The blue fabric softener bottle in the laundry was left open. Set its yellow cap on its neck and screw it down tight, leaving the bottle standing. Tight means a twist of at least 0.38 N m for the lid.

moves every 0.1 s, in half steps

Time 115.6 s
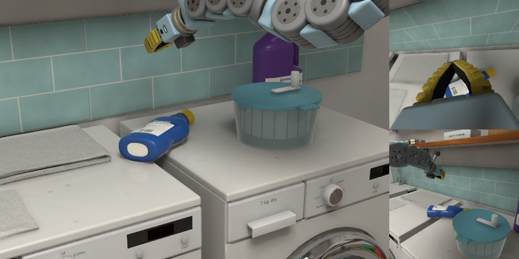C519 R474567591440553559570500572000e548540508

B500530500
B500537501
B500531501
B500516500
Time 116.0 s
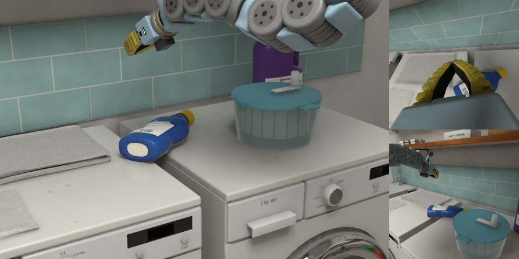C519 R462567584439553559570500572000e537540501

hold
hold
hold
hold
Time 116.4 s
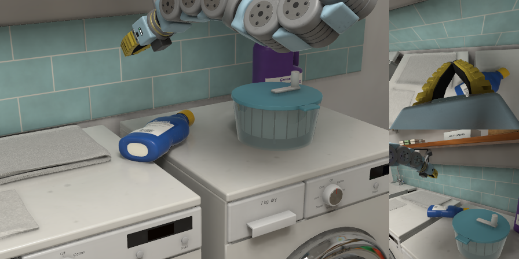C519 R462567584440553559570500572000e536540501

hold
hold
R506512502495512496540
R512526504489524491540
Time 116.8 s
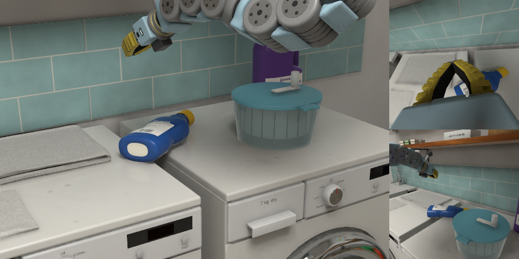C519 R463568584442555561572500569000e534538499

R512538504484534487540e426462468
R518546507480544484540e416458476
R522548505476548486540e412458488
R522550505472550487538e415464506
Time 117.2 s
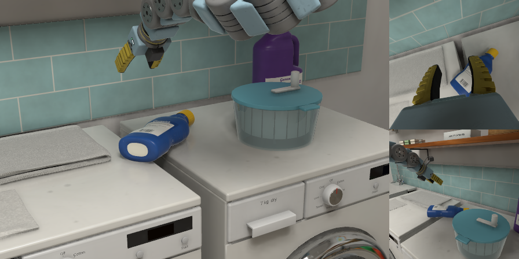C519 R466578585467569565589501545071e517530494

R524552509470552489500
R524552512469552490500
R526548516468552495500
R526546519467550496500
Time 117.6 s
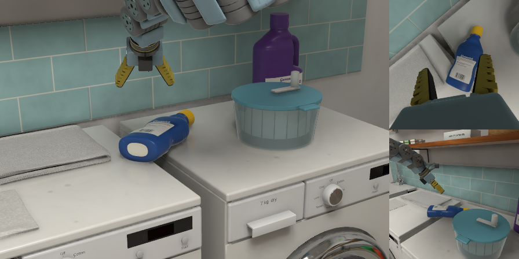C519 R470588587492582557599501512092e502528502

R526546521464550499500
R521544525465550505500
R524542524467546506500
R522538520470540509500
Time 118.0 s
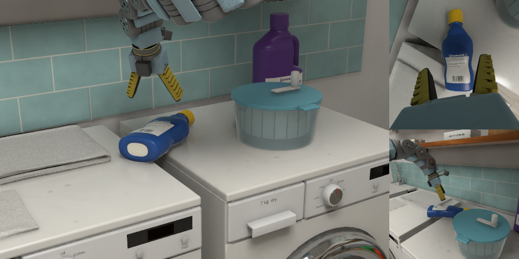C519 R477600592510594532595500470092e494529521

R515526520478530508500
R511518512485520506500
R503510505492510504500
hold
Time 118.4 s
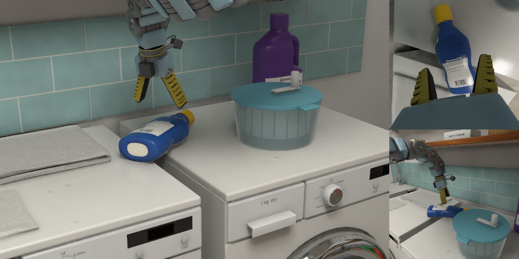C519 R479604595510598519589500454092e493529531

hold
hold
R507506511496500502500
R514514524491500505500
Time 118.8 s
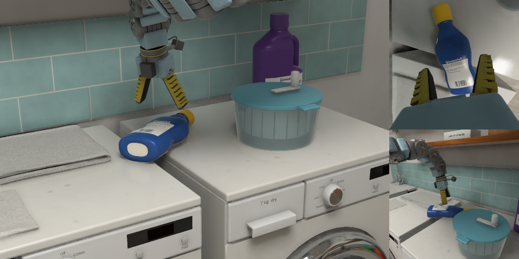C519 R480605597509598517589500454092e494529533

R520522542487498507500
R522528549485498509500
R526528557482500509500
R527528555481498511500
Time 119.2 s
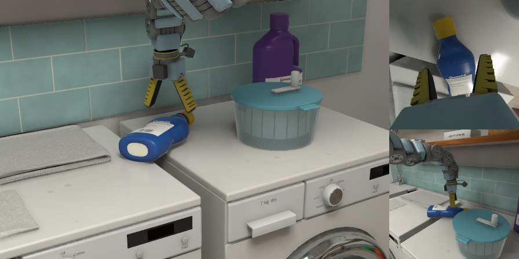C519 R485612608503600505589499455092e498532549

R527524558480498512500
R527524555477500512500
R526522554477500512500
R520522542479500514500
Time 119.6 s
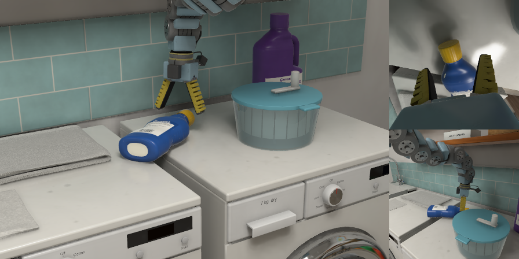C519 R490617619495599488590499456092e509533573

R516526534481500511500
R514534524487500507500
R507538516492500507500e538506561
R502532507495500506500
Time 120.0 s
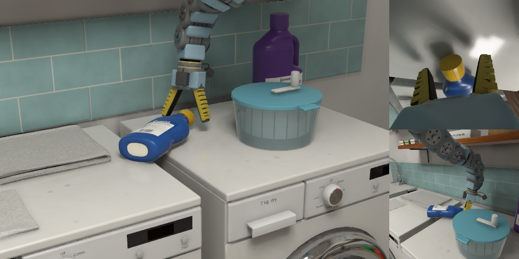C519 R493625624490597479590499456092e520531593

R497520503
R502510501
hold
hold
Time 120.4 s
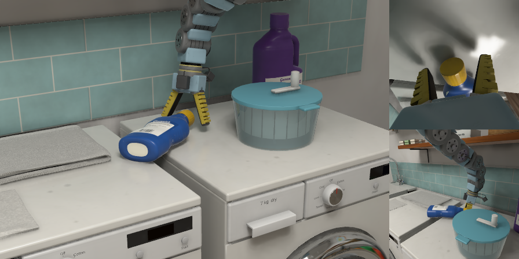C519 R493627624489597478590500456092e522531597

hold
R497502500509500495460e485510467
R497502500519500489460
R497500495513500493460
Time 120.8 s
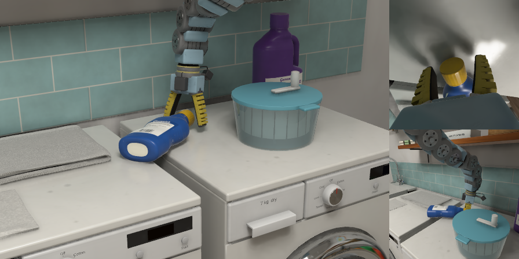C519 R493627624493599486590500456073e519533590

R498500499507500498460
R502498507503500500460
R499500502501500498460
R499498502501500498490
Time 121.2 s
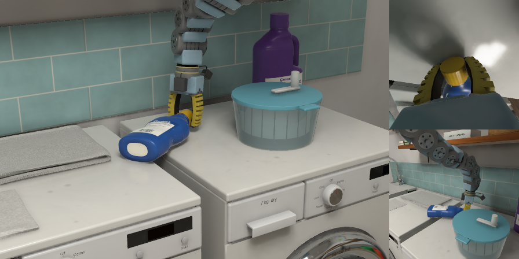C519 R493627624494599487590500456046e517534587

R499498502500500500490
R499498502500500500490
hold
hold
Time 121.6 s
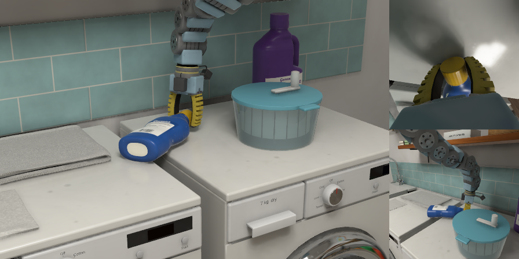C519 R493627624494599487590500456046e517534587

hold
hold
hold
hold
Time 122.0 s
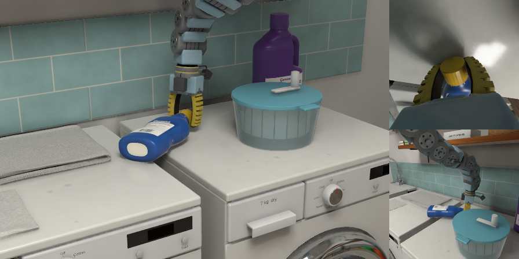C519 R493627624494599487590500456046e517534587

R499496502
hold
hold
R499492502503500500500
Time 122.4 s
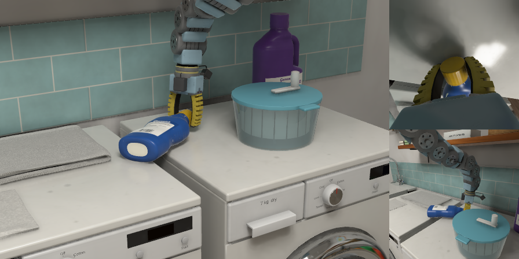C519 R493627624494599488590500456046e517534587

R499488502504500498500
R498482499507500495500
R498478496509502495500
R498472493513502493500
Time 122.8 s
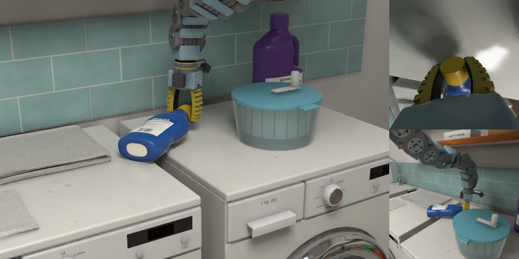C519 R493623624496600494590501456046e514536579

R497464495516500490500
R493456492519500489500
R493452489520500488500
R493452484521500486500e460490429
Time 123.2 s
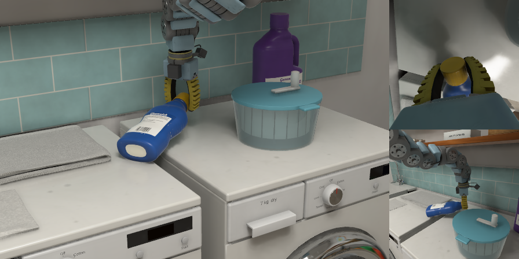C519 R492613622503600509590501456046e507536565

R490452484521500486500
R491452482521500486500
R491454480520502488500
R489456478520502488500
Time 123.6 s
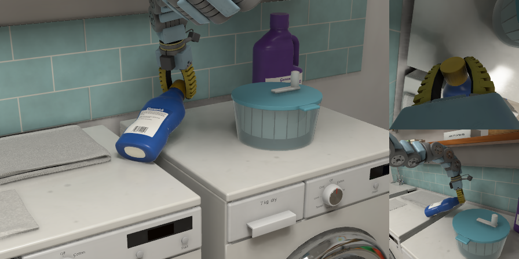C519 R490603618512596525590501456046e500534549

R488458480520500488500
R488462480518500491500
R489470481513500493500
R491476485511500493500
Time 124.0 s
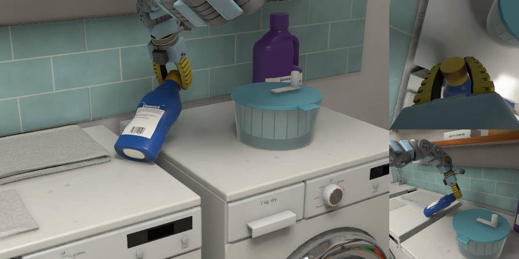C519 R488596613517591537590501456046e497533537

R493482489508500493500
R497490495
hold
R500498500
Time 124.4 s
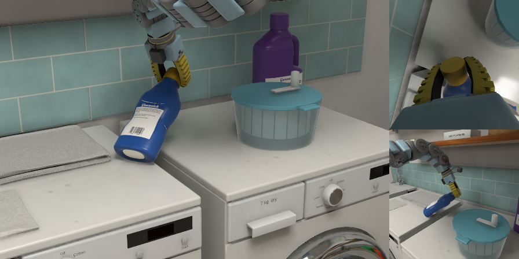C519 R487594612519590539590500456046e497533534

hold
hold
hold
R500500500
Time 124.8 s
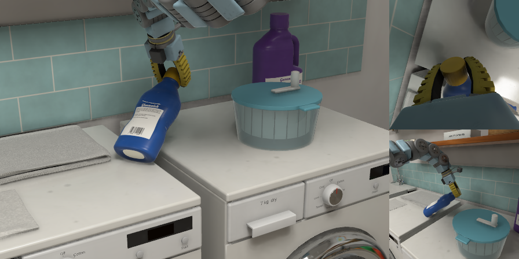C519 R487594612519590539590500456046e497533534

hold
hold
hold
R497492495503500497500
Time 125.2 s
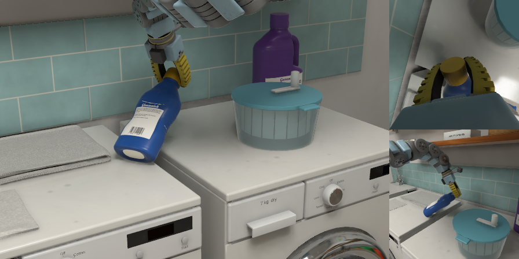C519 R487594612519590539590500456046e497533534

R494486488507500495500
R493480484511500493500
R489476481512500492500
R488472477515500491500
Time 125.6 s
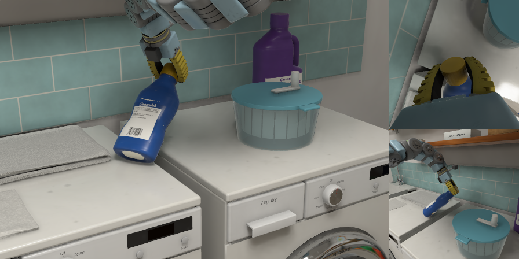C519 R485589609524585547590500456046e496533528

R486470473516500490500
R482468468519500489500
R481466464520498488500
R480466458522500489500
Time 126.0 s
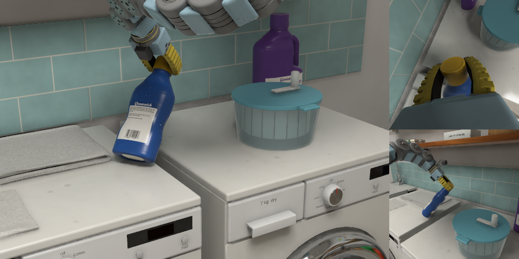C519 R482582601529574560590500456046e497534518

R480468458520500488500
R477470458520500488500
R477472458521500486500
R477476456522500489500
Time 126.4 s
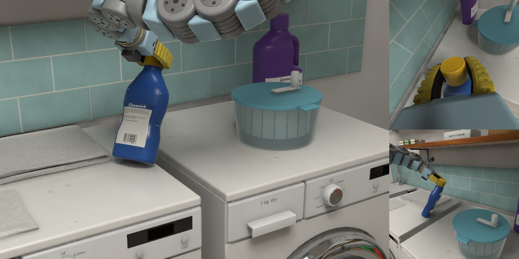C519 R477576592536559572590499456046e497536509

R478478454522500489500
R477480453520500488500
R477482453520502488500
R475486454522500489500
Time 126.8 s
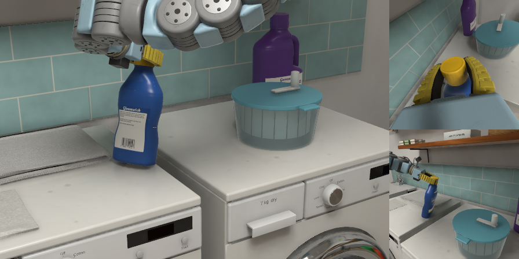C519 R472572581540542582590499456046e496539502

R475488454520500491500
R477492456518500491500
R477494458518502491500
R478494464515502491500
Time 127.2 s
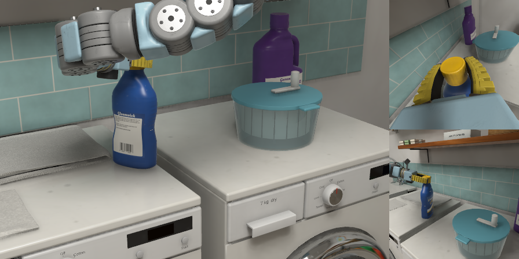C519 R467571571543525587590500456046e492540498

R484496469513502493500
R490498474509502495500e476486488
R488496480508500496500e476480491
R492494488505500497500
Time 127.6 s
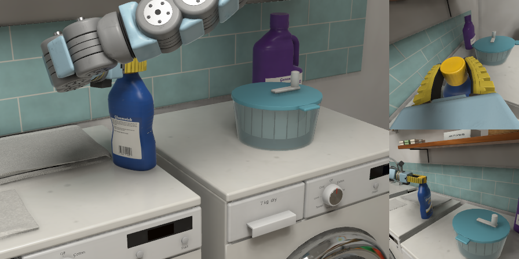C519 R464571566543516589590499456046e487538496

R495494493504498498500e488484498
Re494484501
R498496499
hold
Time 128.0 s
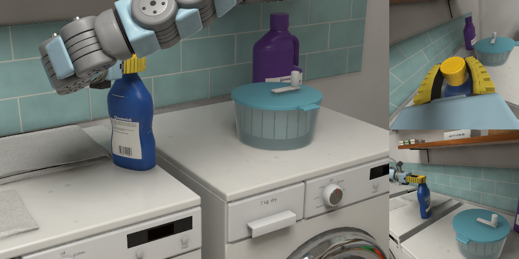C519 R464570565543515589590499457046e486536496

R499496502
hold
hold
hold
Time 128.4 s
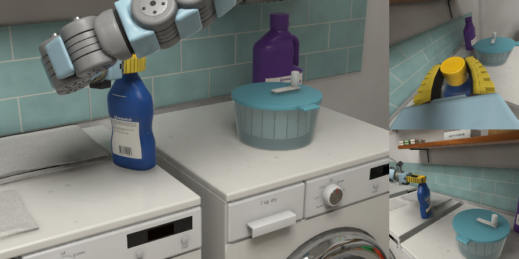C519 R464570565543515589590499457046e486536496

hold
R499498502
hold
hold
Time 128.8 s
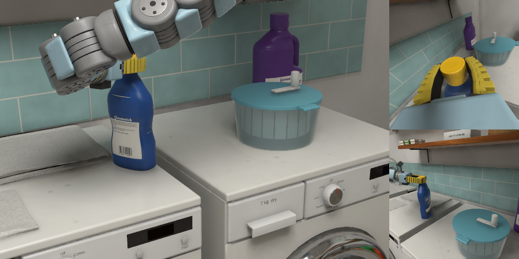C519 R464571565543514589590499457046e485536497

hold
R500498500499500502500
R499500502497500503500
R498502499496500502500
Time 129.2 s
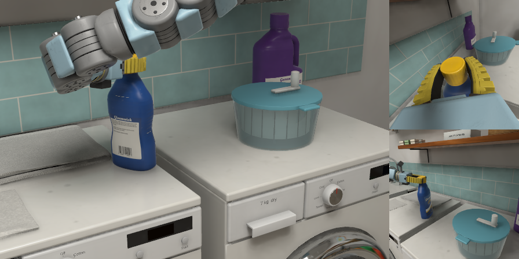C519 R464571566543516589590500457046e486536496

R498502499496500502500
hold
hold
hold
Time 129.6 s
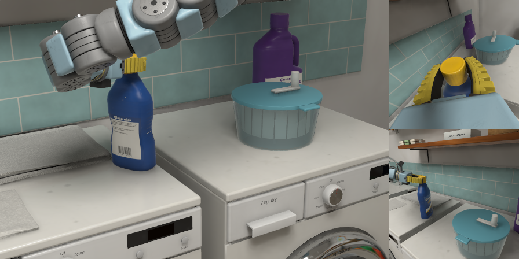C519 R464571566543517589590500457046e486536496

R500498500500500500500
hold
hold
hold
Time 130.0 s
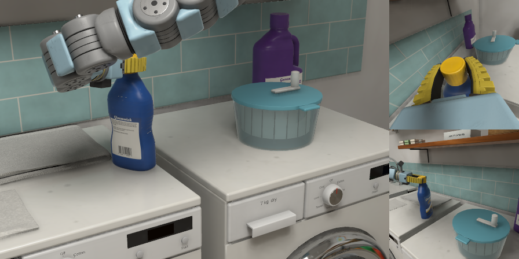C519 R464571566543517589590500457046e486536496

hold
hold
hold
hold
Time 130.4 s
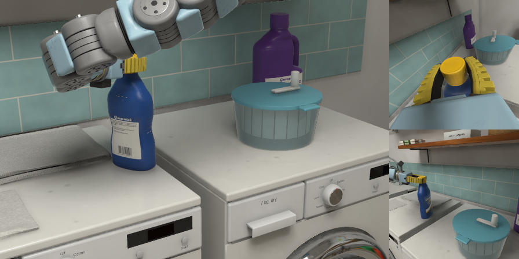C519 R464571566543517589590500457046e486536496

R500500500500500500540
R500500500500500500540
R500500500500500500537
hold
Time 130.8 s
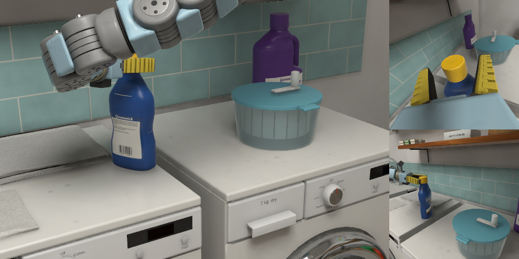C519 R464571566543517589590500457090e486536496

hold
hold
hold
hold
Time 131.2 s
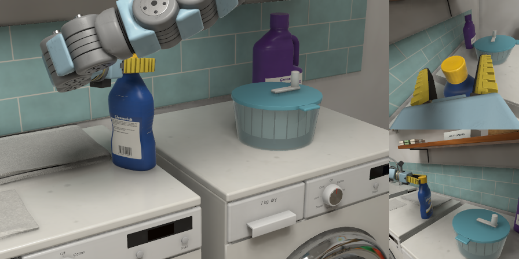C519 R464571566543517589590500457092e486536496

hold
hold
R498502499496498502500
R498504499487494507500
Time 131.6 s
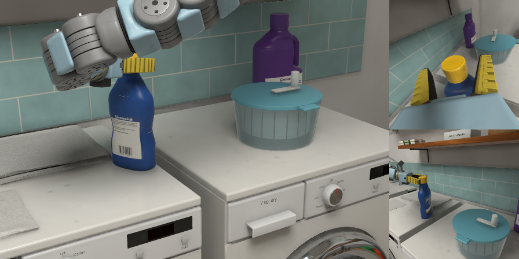C519 R464571566542520589591500457091e487536496

R497504497478486511500
R500502497470482512500
R501500498467478512500e548466454
R499498502464476512500
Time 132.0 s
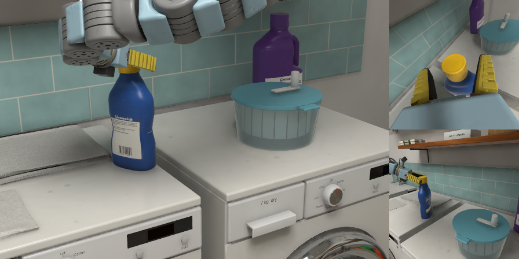C519 R464571565527543586595500470091e496531487

R500500500460474511500
R500498500458472510500
R503500500461470507500e521430481
R502500501465470505500
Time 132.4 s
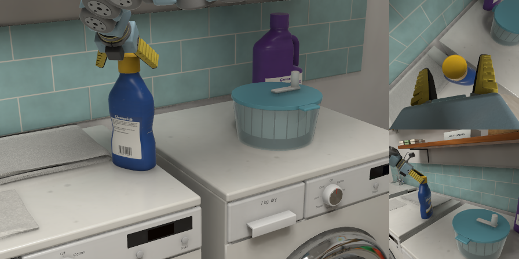C519 R464571565507569572600500490091e501516481

R503502500465468502500
R498500499464462499500
R497500497466456498500e511496527
R497502497467454494500e506516541
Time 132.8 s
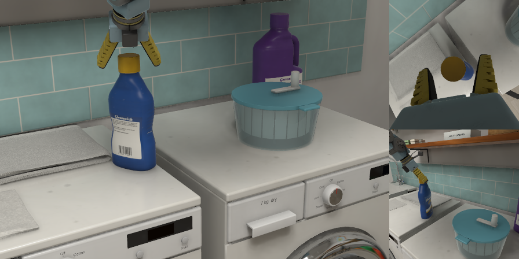C519 R464571565489586550598501520091e504512485

R497504497466450491500e498532557
R494502495467448486500
R498502496467448484500
R498502496468448479500e449490569
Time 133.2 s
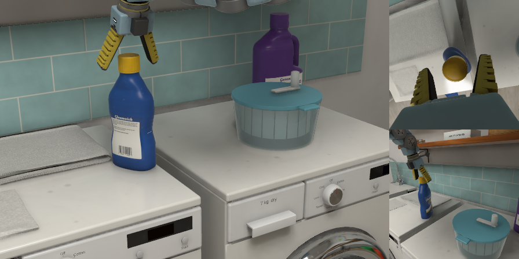C519 R463572565484596523583501556091e501516498

R501504498470448476500e440476565
R501504496473452476500e438470558
R503502497478460477500
R504500501484470482500e466494542
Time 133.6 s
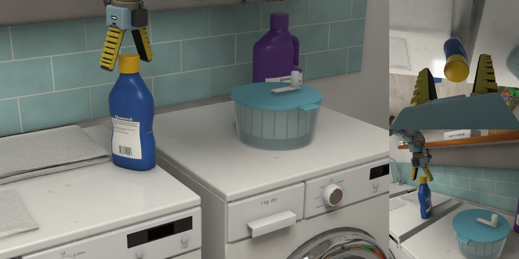C519 R463572564495600503560501580091e490512509

R506502502490480487500
R503502497493490492500e486490511
R502500501
hold
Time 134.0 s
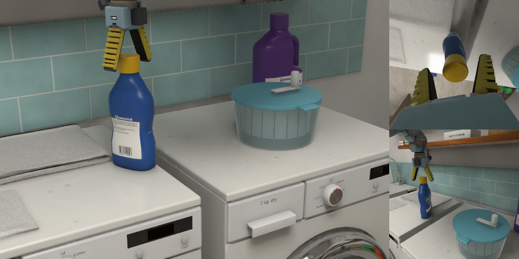C519 R464572564500600499555501584092e487511513

hold
R502504501500500500460
R503508503500500500460
R502506501500500500460
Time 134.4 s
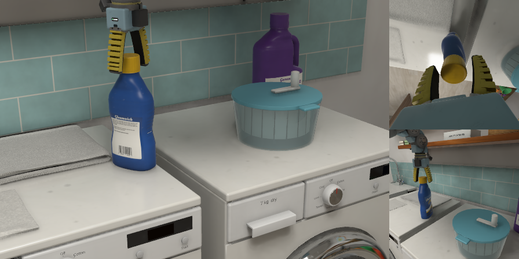C519 R464573564500600499555501584063e487511513

R500500500500500500460
R500500500500500500460
R500500500500500500490
R500500500500500500490
R500500500500500500490
hold
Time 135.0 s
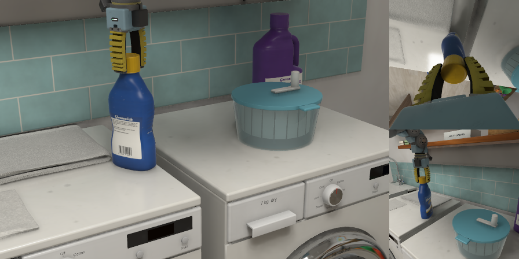C519 R464573564500600499555501584045e487511513

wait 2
R500498500
R500496500
R500492500
R500490500
R499488502
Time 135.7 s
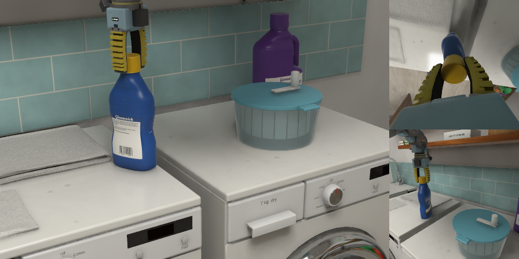C519 R464573564500600499555501584045e487511513

R497488503
R497490503
hold
hold
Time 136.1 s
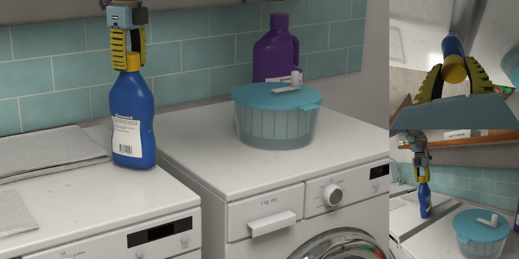C519 R464572564500600499555501584045e487511513

R499490502
R500486503
R505484507500502500500
R510480510e496484502
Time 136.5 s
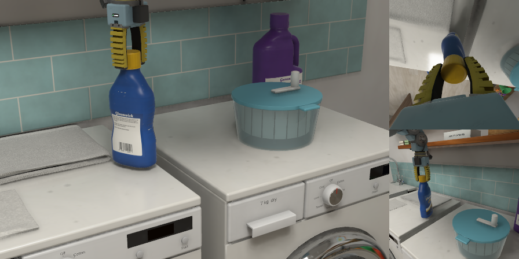C519 R465571565500600499555501583045e487510514

R514484514501502498500e495484503
R517490517e496486505
R522494520500502500500e501494511
R525494523500504500500e503500515
